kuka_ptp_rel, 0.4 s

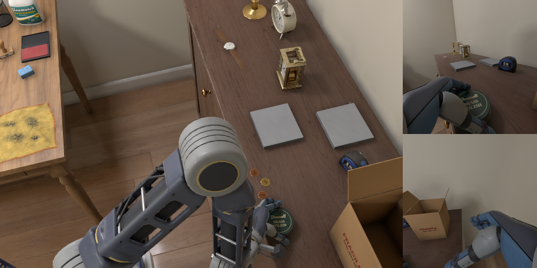R joints 9 -15 -9 142 79 28 -38, 563 -127 271, 30 68 -67, 88 -47 -9, 81, tips 13 -10 103, 18 89 104, 3 90 105, -11 90 102. L joints 16 45 25 143 48 -78 47, 637 201 24, 74 -1 -67, -12 -99 -11, 81, tips 13 11 103, 18 -86 105, 3 -90 105, -10 -90 103. Torso joints 515. Camera 410 -114 987, 8 54 -84, 97 -24 -6

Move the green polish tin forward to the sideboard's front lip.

L: PTP_REL {A1 0.53, A2 -5.07, A3 1.14, A4 0.90, A5 2.27, A6 3.31, A7 -2.26}
L: GRIP(80.2)
